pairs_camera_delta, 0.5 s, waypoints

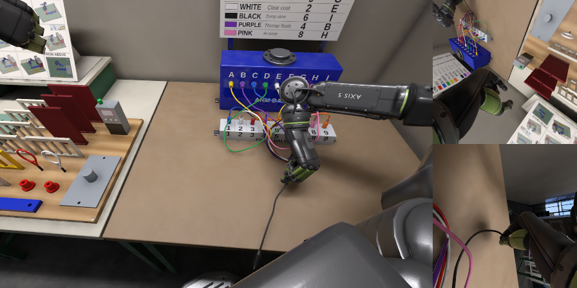R 186 94 513, -37 79 48, 59 61 -54, 0, tips 13 42 126, 17 50 125, 6 45 63, -10 43 56, -22 41 51. L -405 -217 418, -37 -15 92, -84 -37 -40, 14, tips 15 -26 124, 15 -68 126, 6 -43 74, -10 -40 66, -21 -39 60. Base. Head -26 49. Camera 505, 0 -66 -75

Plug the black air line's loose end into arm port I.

R: position x=+58 y=+17 z=+25 rotation rx=+0.1 ry=+0.1 rz=-0.2 thumb thumb_x=+4 thumb_y=+25 thumb_z=-9 index index_x=+4 index_y=-21 index_z=-10 middle middle_x=+0 middle_y=+0 middle_z=+1 ring ring_x=+0 ring_y=+0 ring_z=+0 little little_x=+0 little_y=+0 little_z=+0 | L: position x=+0 y=+0 z=+0 grip=-1 thumb thumb_x=+1 thumb_y=+1 thumb_z=+0 index index_x=+0 index_y=+0 index_z=+0 middle middle_x=+0 middle_y=+0 middle_z=+0 ring ring_x=+0 ring_y=+0 ring_z=+0 little little_x=+0 little_y=+0 little_z=+0 | head pan=+0.1 tilt=+0.0
